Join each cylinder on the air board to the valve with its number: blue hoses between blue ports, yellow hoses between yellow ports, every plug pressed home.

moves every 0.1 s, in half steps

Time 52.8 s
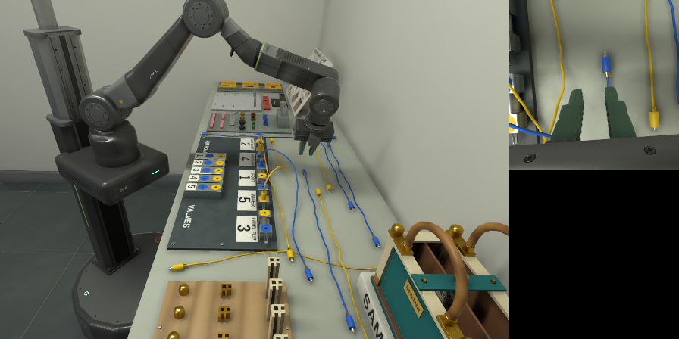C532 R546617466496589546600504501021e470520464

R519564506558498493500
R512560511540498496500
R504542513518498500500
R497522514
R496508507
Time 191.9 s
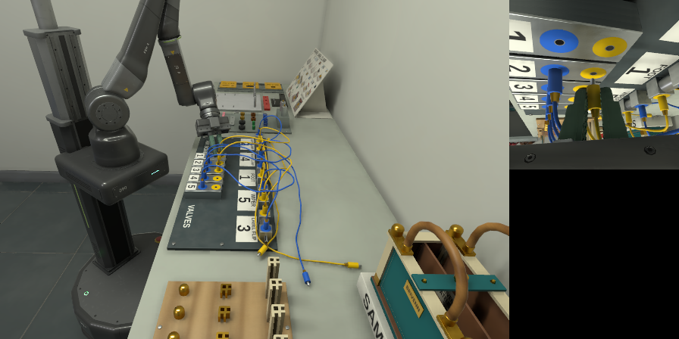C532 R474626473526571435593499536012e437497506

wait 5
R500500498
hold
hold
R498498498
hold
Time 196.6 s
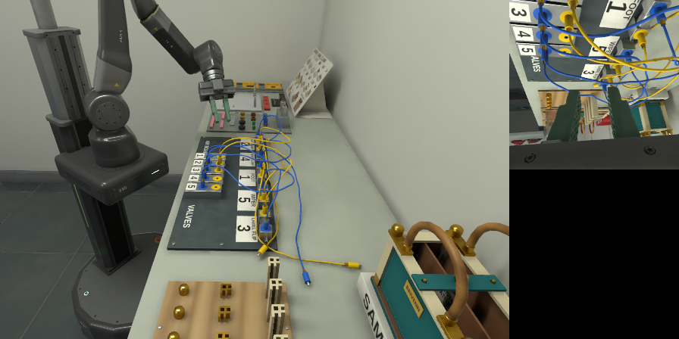C532 R480593471524573436594499533026e409483490

R563470390487478542500
R563480388484468552500
R563488388485462556500
R563494388486460558500
R564498386488458559500
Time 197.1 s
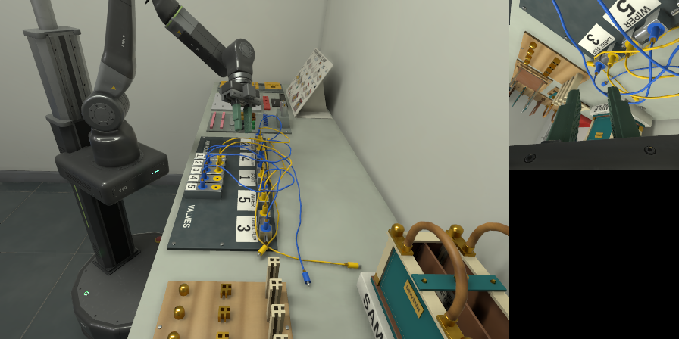C532 R496589441508573432568546557026e421486483

R564498386490456559500
R564498386493454558500
R564498386495452558500
R564498386496450558500
R566500385496450558500
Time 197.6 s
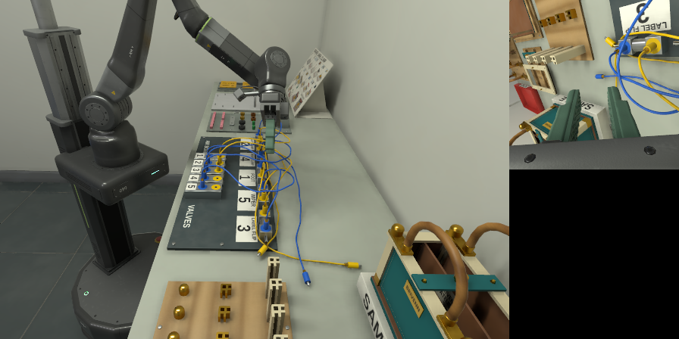C532 R514588412498572431505569572026e440494472

R566502385497448556500
R565506387499446557500
R563518390498444559500
R560538396500442563500
R553568411503440568500
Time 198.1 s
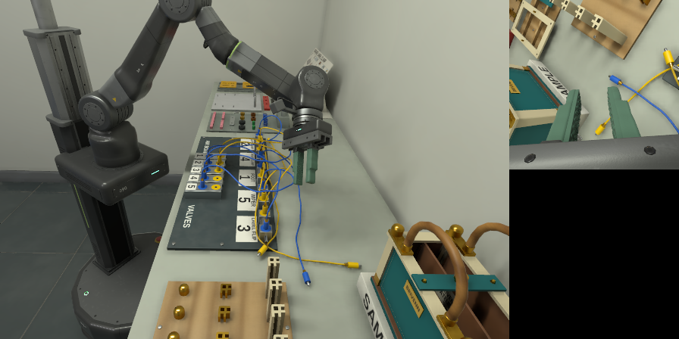C532 R531593383494571429435551557026e458509457

R540596431504442570500
R524616454507446567500
R512622470509456557495
R503612474508472542500
R499594475505484527500
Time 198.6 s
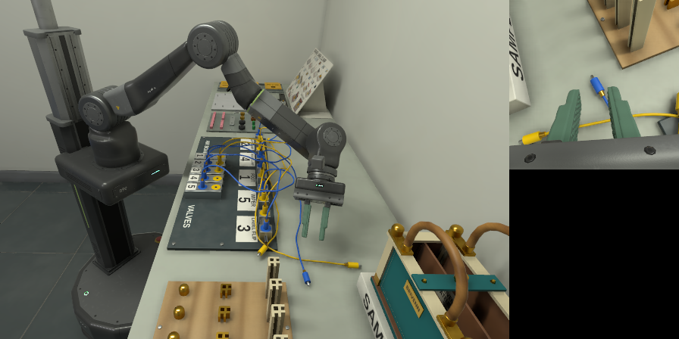C532 R537623373484571431404504526023e475532448

R496564481502492513510
R495536487501498504505
R495514493
hold
hold
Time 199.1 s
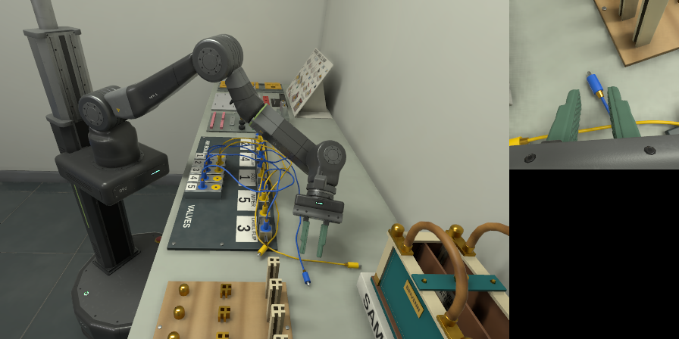C532 R536630370483571431403500525026e478540445

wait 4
R496498501
hold
hold
R498500498
R495510487
R491524474
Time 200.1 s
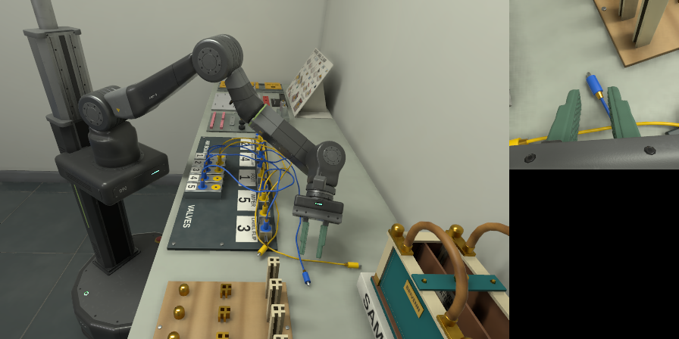C532 R536631369483570431403500525026e478540444

R490530467
R492530470500502500500
R494526478
R496524489
R496516497
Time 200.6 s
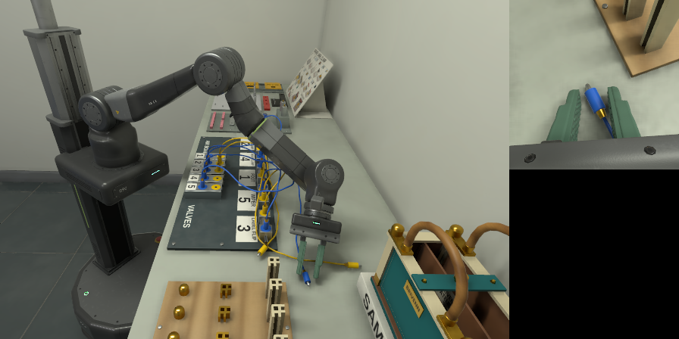C532 R534639362482571432403500526026e479547439

R498510500
hold
hold
R498498502500500500474
hold
hold
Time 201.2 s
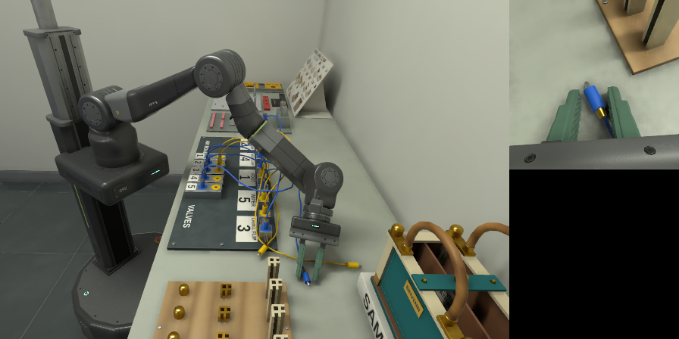C532 R534641362482570431403500526026e480547439

hold
hold
hold
hold
hold
R498482500
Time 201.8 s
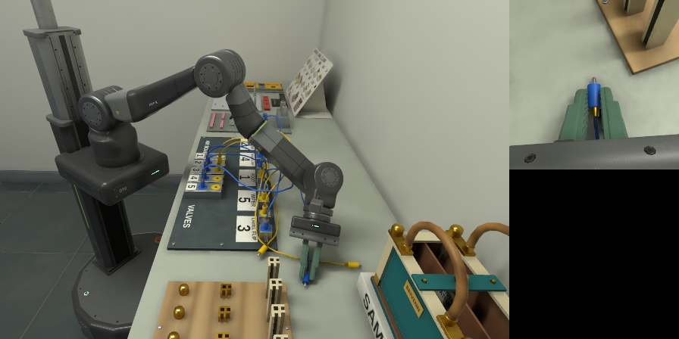C532 R534641362482570431403500526012e480547439

R498458502500500498500
R495424505501500496500
R493396507502500492500
R492382509507500487500
R487380514512500482500
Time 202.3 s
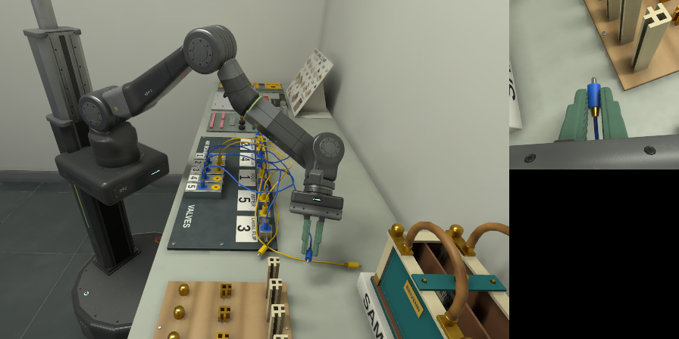C532 R534619364486573433403505525012e472532442

R478384526521500478500
R467394544529498475500
R452418568539494477500
R440442588545492480500
R431468600547492481500
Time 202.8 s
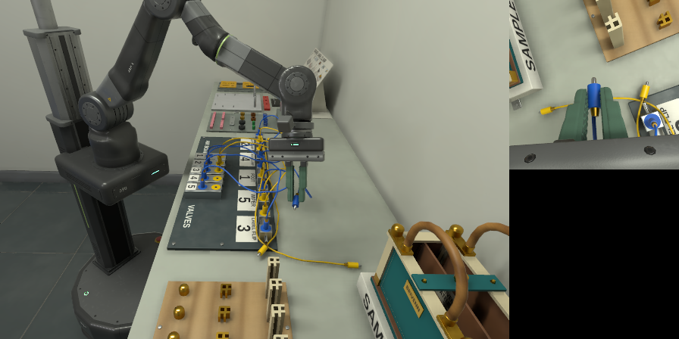C532 R523595378506590457405518525012e450504449

R428486606549492481500
R425498609549492481500
R425502609547494479500
R423502609544496476500
R425502609542498476500
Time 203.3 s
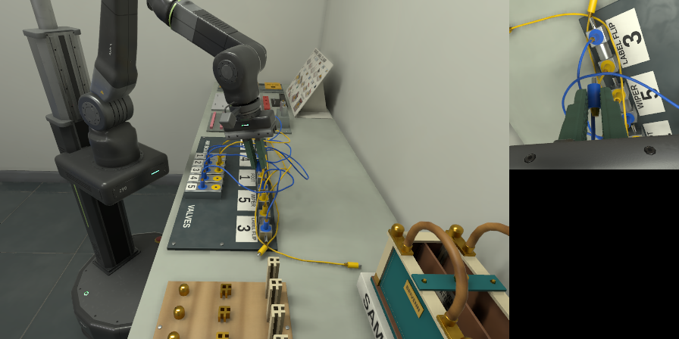C532 R504593408527596498408527529012e425488457

R427502610540502475500
R427504608538504475500
R425502607536508475500
R426502606533510476500
R428502604531512476500
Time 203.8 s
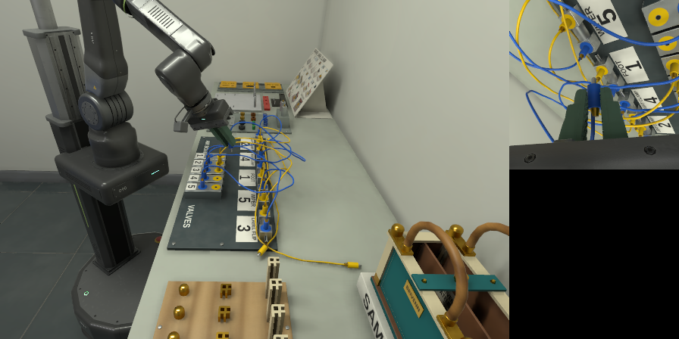C532 R485594437551582525418537544012e403481467

R430502604529516477500
R430504604527518479500
R429510602524518482500
R431526598525518489500
R436544593525516499500
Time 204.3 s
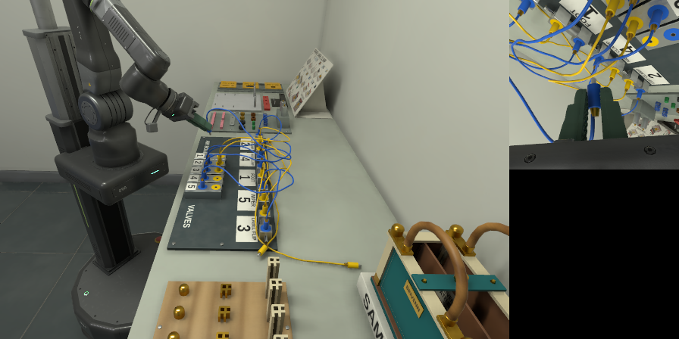C532 R466596465570564532435538566012e385479477

R449570573528514514500
R463592554529510528500
R482600537528504534500
R498592528522498533500
R515570529514496521500
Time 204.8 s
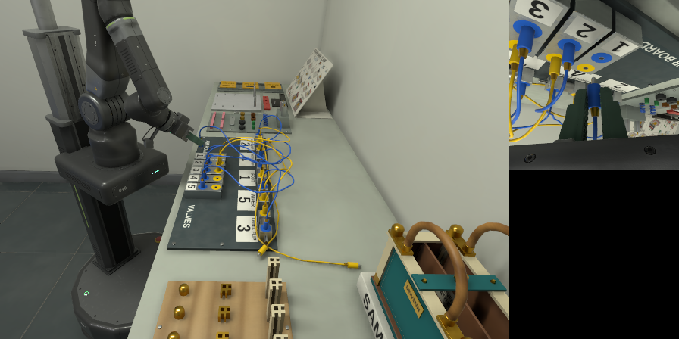C532 R458619479558570543435506576012e414484461

R526548534506498509500
R525524529501498504500
R516506520
R508498510
hold
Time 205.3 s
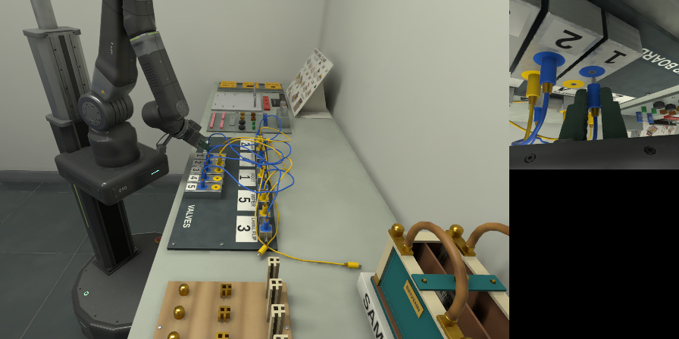C532 R464625485553571546434501575012e427489459

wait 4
R498500500
hold
R500500500
R500500500
hold
hold
R498504500500500498500
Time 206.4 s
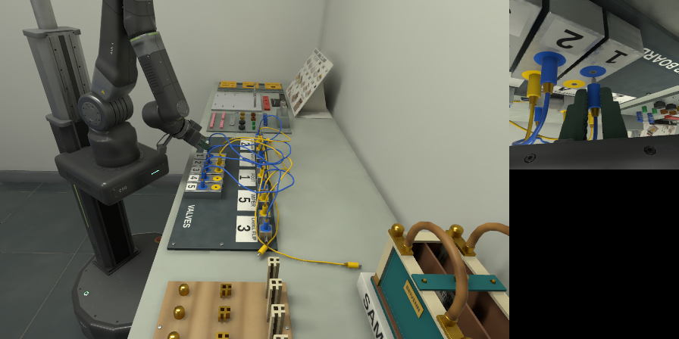C532 R464625485553571546434501575012e428489459

R498508500
R500510500
R500510500
R498514500
R500518500
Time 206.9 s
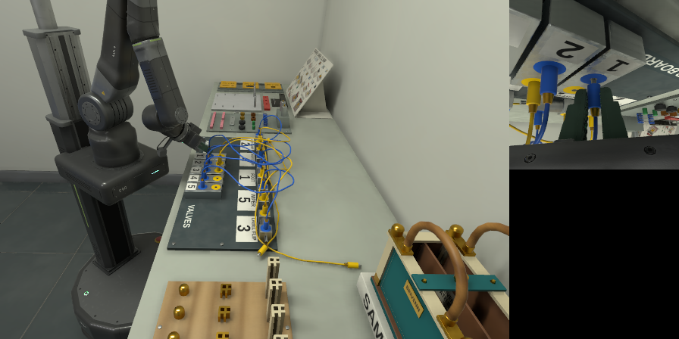C532 R464628485554570546434502575012e433492455

R500524500
R502528502
R502530500
R502524500
R502524500
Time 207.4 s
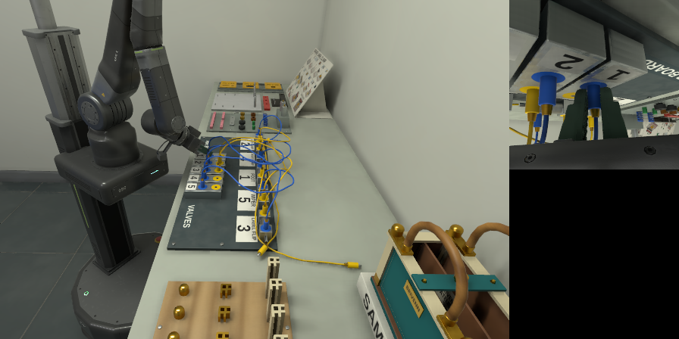C532 R464630485556568548434501575012e438496450

hold
hold
R500514500497500504500
R498506500500500500500
R498500500
R498498500
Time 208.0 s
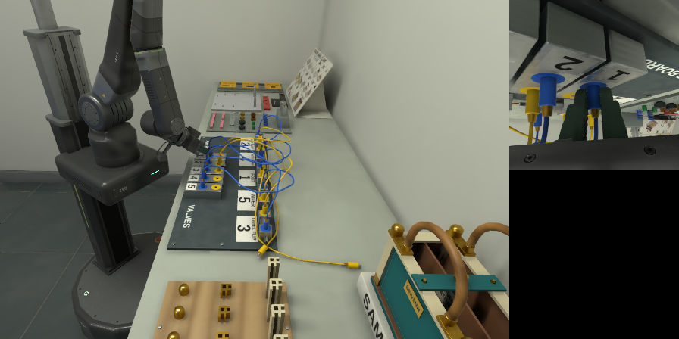C532 R464630485556567548434501575012e437496450

R500496500
hold
hold
R498496500500500498510
R498496500500500498509
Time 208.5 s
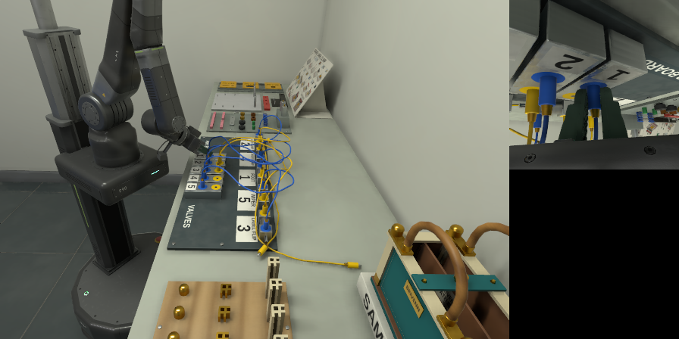C532 R464630485556568548434501575012e437496451

hold
hold
hold
hold
R498498500
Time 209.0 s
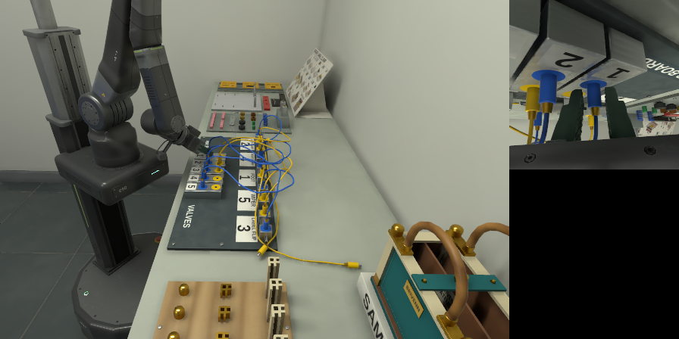C532 R464629485556568548434501575021e437495451

R493488495
R486474489500500500510
R484448487499502496500
R486424487498502491500
R493404495499504484500
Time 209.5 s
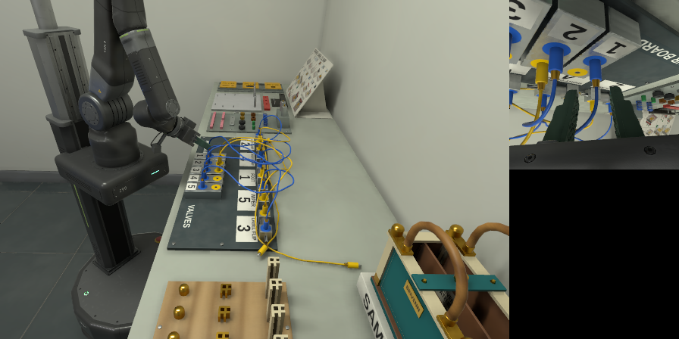C532 R461618482558566547435504576031e418486459

R507392505504506478500
R531392520521504486500
R554402537538496502500
R576430550550490526500
R587456556552484545500
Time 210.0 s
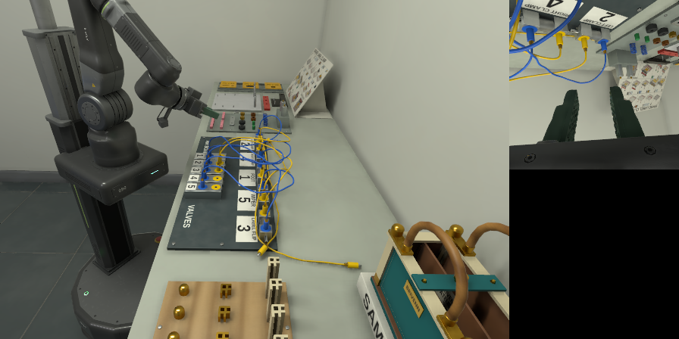C532 R471592489559552561435486575031e394480473

R592476561547482558500
R592488561540484567500
R591494563528486573500
R592496561518488575500
R592498561506490573500
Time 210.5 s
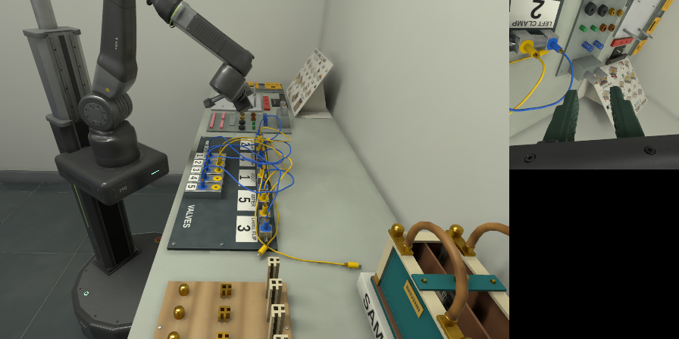C532 R497589506515552584455428553031e427487471

R590498559496494571500
R590496559487498567500
R589498556477502563500
R585506556470508559500
R581516553464512556500
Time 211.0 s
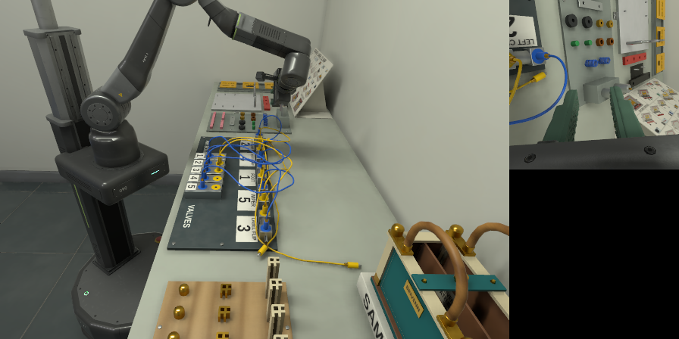C532 R522589522477562575503424565031e454504482

R576532550458518555500
R567552544451522553500
R549580532446526555500
R528602522444530554490
R504612511452524547500
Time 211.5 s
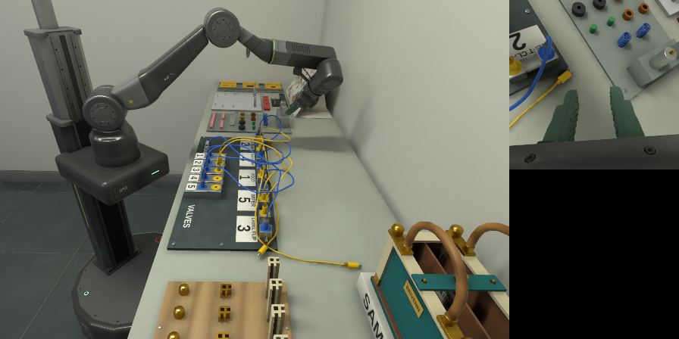C532 R538608532453573549548474584031e477532496

R481610504464516538500
R457590500479510522500
R441564498492504511510
R447534500
R467518502
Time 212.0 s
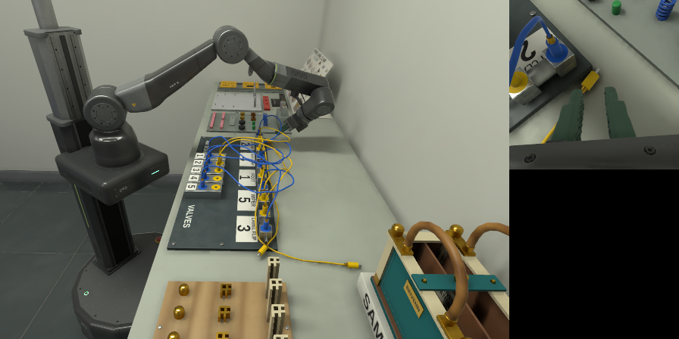C532 R527629533442571541558500582021e480541501

R484508501
hold
R498498500
hold
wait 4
R496496499
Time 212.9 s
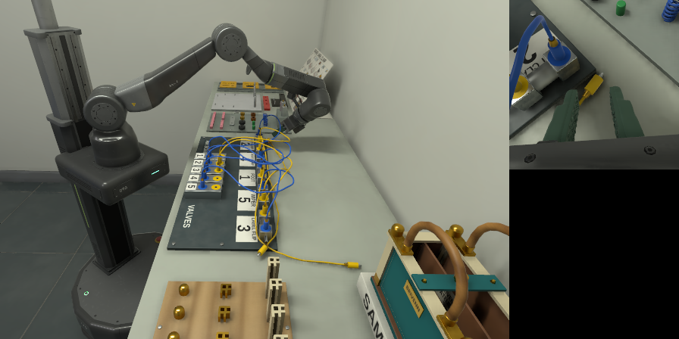C532 R526631533442571541557500582031e480540502

hold
hold
hold
R486510507
R475524515500502500500
R470530518
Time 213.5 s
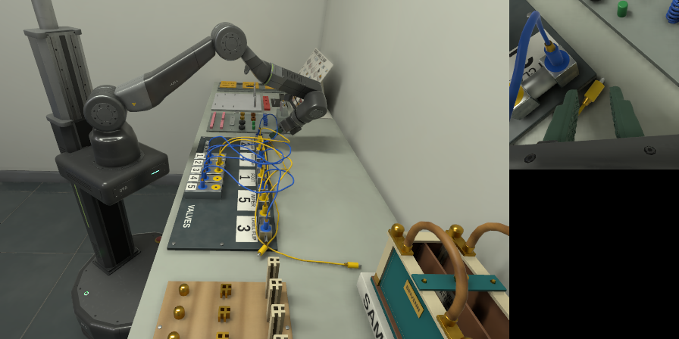C532 R523634535443571541558500581031e479539503

R472528517500502500500
R479520512
R489512506
R500506502
R508502502
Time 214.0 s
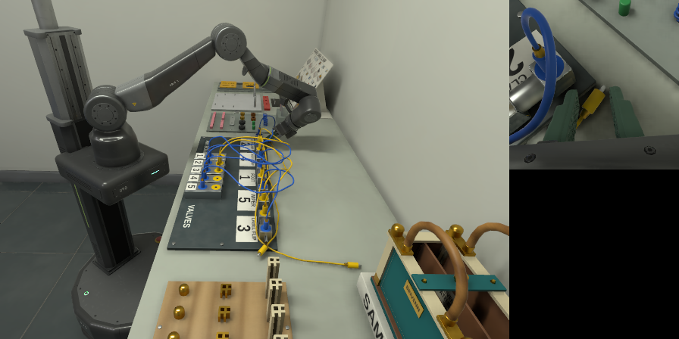C532 R520638537443571541559500581031e479540504

R510498500
R506498499
R502504498
R500510500
R498512500
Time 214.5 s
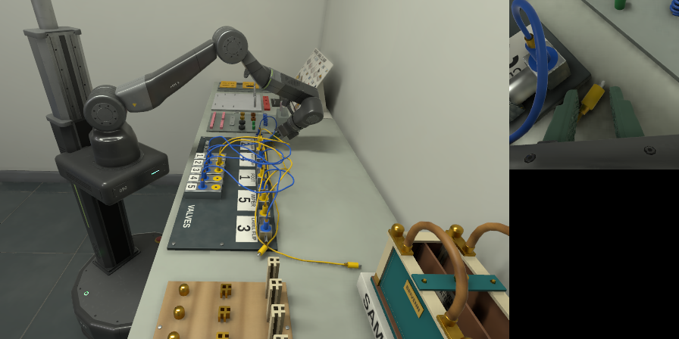C532 R522640537443571541559500581031e480542504

R498508502
hold
R498500500
R496500499500500500469
hold
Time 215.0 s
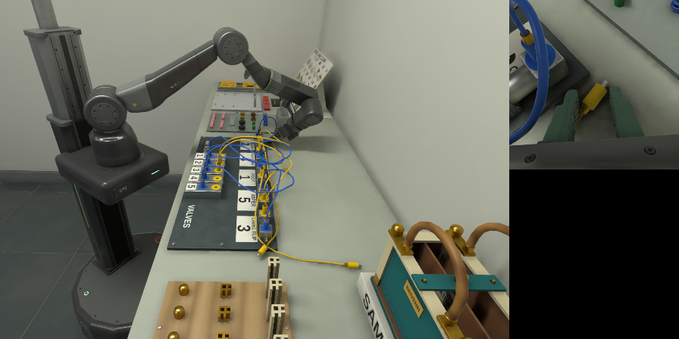C532 R522641537443571541559500581031e481543505

hold
hold
hold
hold
hold
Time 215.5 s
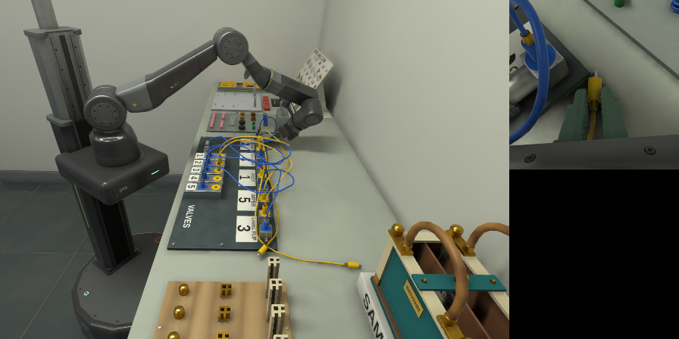C532 R522641537443571542559500581012e481543505

hold
hold
R504482499
R516464499
R545442501
R567426499500500498500
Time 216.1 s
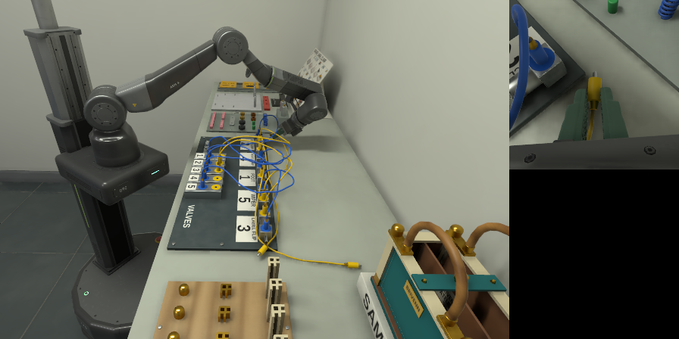C532 R527634537443571541559500581012e481543504

R556402495506498491500
R531384490512494482500
R502374480520486473500
R484380466527478467500
R465402442534470464500
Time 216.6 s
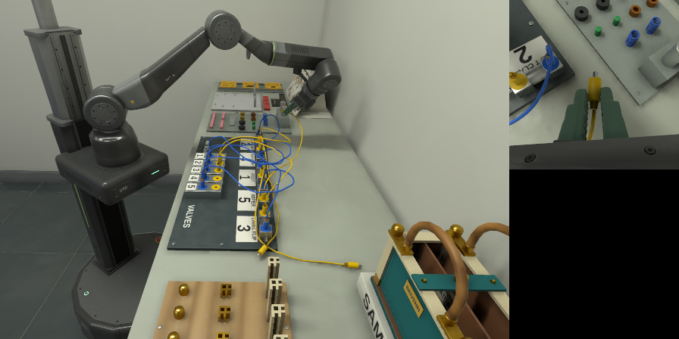C532 R534604533452575546548478585012e474528498

R449426418536466462500
R440454402536464460500
R435474395535464458500
R434490393533466458500
R434498393531468455500
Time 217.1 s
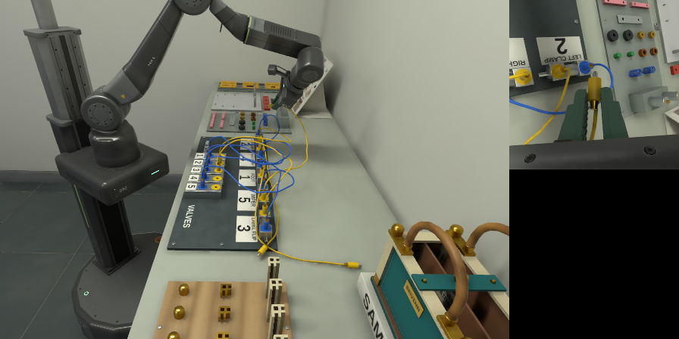C532 R518593507465573558505439579012e456505481

R434502391528468453500
R434502391525470448500
R436502393521472445500
R436500393516474442500
R436500391510476441500
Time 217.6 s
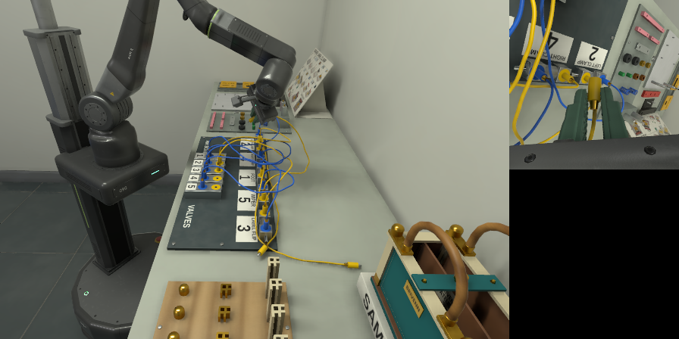C532 R501594478485572567453435559012e440494465

R436502391504476438500
R436502391498478436500
R436502391495478436500
R436508389488478436500
R438522392483480442500
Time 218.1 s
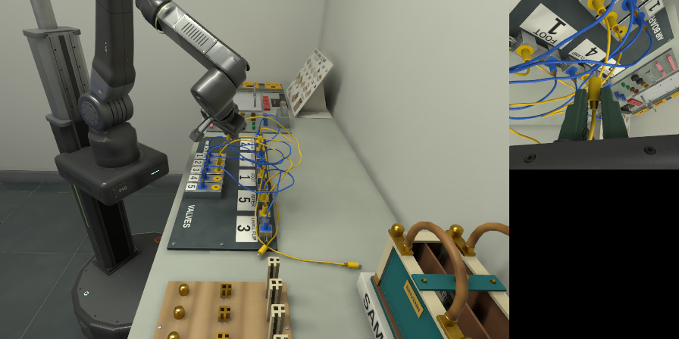C532 R484595448515574566414477546012e423488455

R444544401483482454500
R451568417488484467500
R468594447499486485500
R486608479506488499500
R501592515507492505500
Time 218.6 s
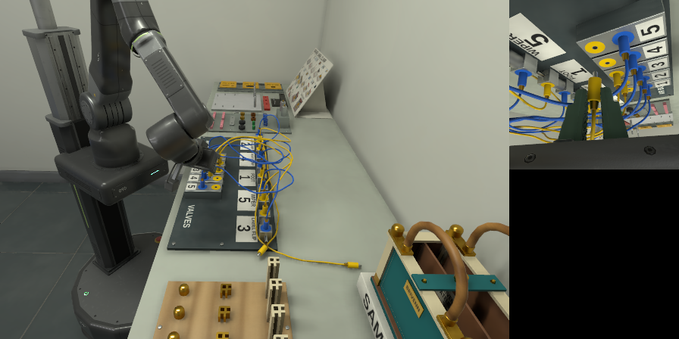C532 R473615429525572565406501534012e428496437

R509562536505496505500
R508528540
R506508530
R503498515
hold
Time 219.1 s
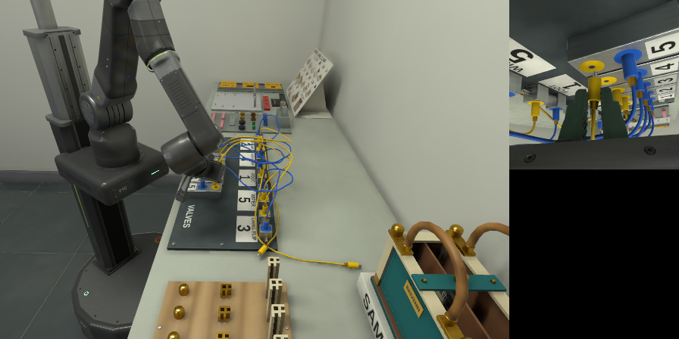C532 R475624437522571567405498532012e435500435

hold
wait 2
R499498504
hold
R500500502
hold
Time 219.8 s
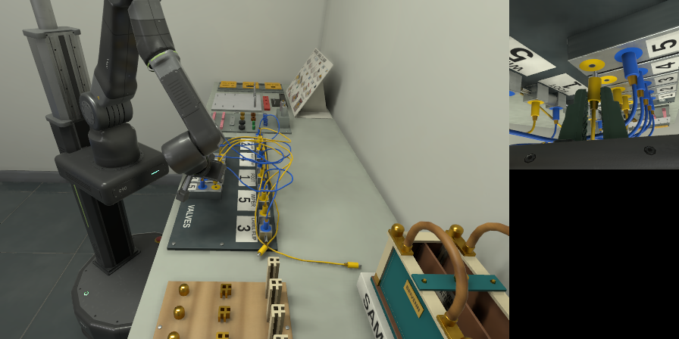C532 R475624437522571567405498532012e435500436

hold
hold
R500502502
R500508502
R498510502502500500500
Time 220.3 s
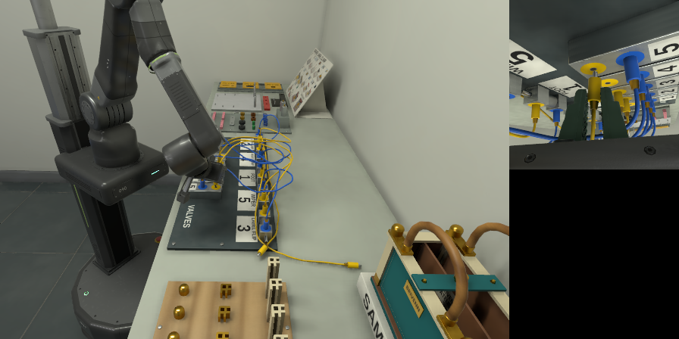C532 R476625437522571567405498532012e436501435

R498510502
R498512502
R500518502
R499522504
R499526504
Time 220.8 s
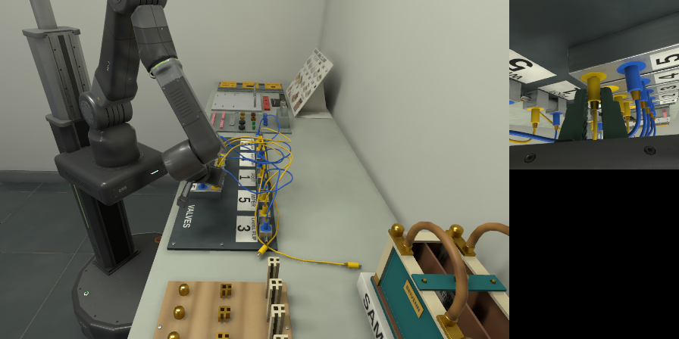C532 R475628437522569569405498532012e438503433

R499526506
R501524506
R501524504
hold
hold
R499512504496500501500
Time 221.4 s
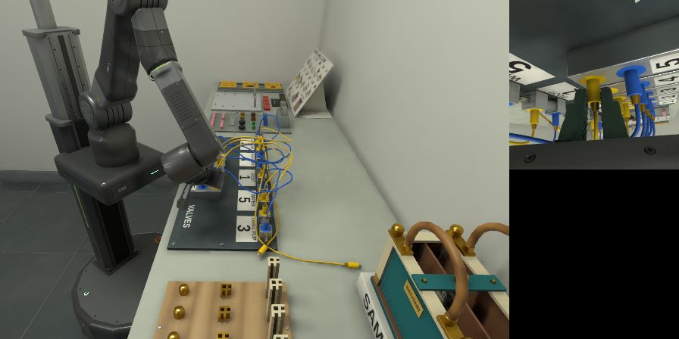C532 R475628437522568569405498532012e439504431

R500504502500500500500
R500498502
R500496502
R500494502
hold
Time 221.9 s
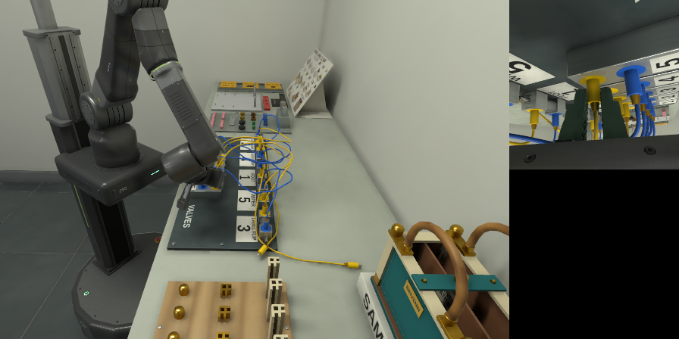C532 R475628437522569569405498532012e438504432

hold
R498494502500500498510
R498494502500500498509
hold
R498494502502500500500
hold
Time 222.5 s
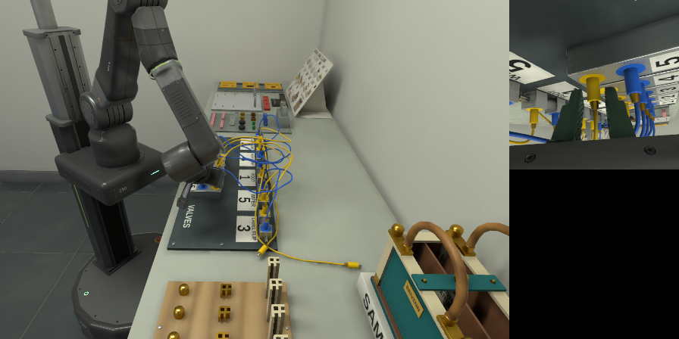C532 R475627437522569569405499532021e438503432

R500500500
R499494496
R495482485
R488460469
R482434449
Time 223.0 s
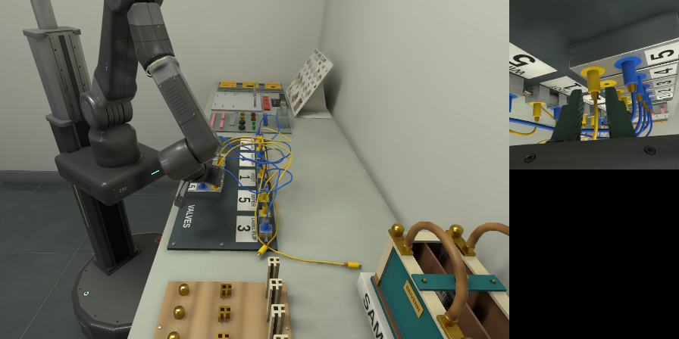C532 R474623434522568569405498532021e435502432

R488416438496500497500
R507410432491500496500
R532416433478500500500
R552426435462498507500
R568440434450502515500
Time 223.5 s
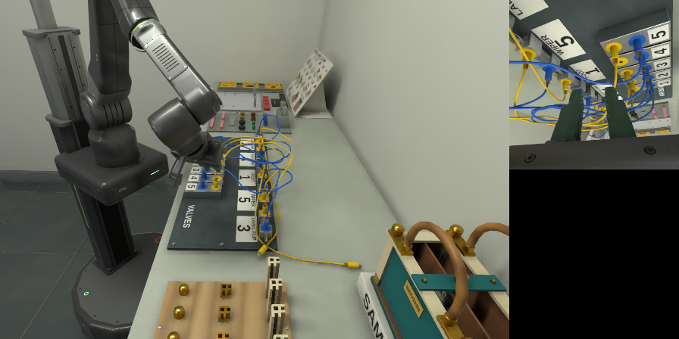C532 R479601415521579557405503531021e425493440

R582456429443508519500
R589474422442514523500
R592490418443520521500
R589512420445522520500
R582538425447524520500
